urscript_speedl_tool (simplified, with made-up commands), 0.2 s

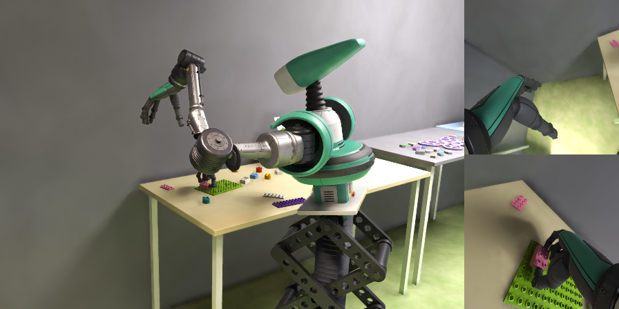R -108 667 2005, -2 100 2, -69 -2 72, 27, tips 16 18 107, 16 75 108, 6 45 63, -10 43 56, -22 42 51. L -211 264 1448, 0 100 0, 91 0 -40, 96, tips 15 12 123, 21 -106 124, 4 -106 125, -13 -107 122, -28 -104 102. Base. Camera 1428, 0 25 97, 100 -2 0

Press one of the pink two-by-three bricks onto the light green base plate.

right: speedl(in_tool([0.003, -0.009, 0.000, 0.00, 0.00, 0.00]), a=5)
right: rq_move(223)
right: set_thumb([0.000, 0.000, 0.000])
right: set_index([0.002, -0.004, -0.005])
right: set_middle([0.000, 0.000, 0.000])
right: set_ring([0.000, 0.000, 0.000])
right: set_little([0.000, 0.000, 0.000])
left: speedl(in_tool([0.000, 0.000, 0.000, 0.00, 0.00, 0.00]), a=5)
left: rq_move(0)
left: set_thumb([0.000, 0.000, 0.000])
left: set_index([0.000, 0.000, 0.000])
left: set_middle([0.000, 0.000, 0.000])
left: set_ring([0.000, 0.000, 0.000])
left: set_little([0.000, 0.000, 0.000])
set_base([0.000, 0.000, 0.00])
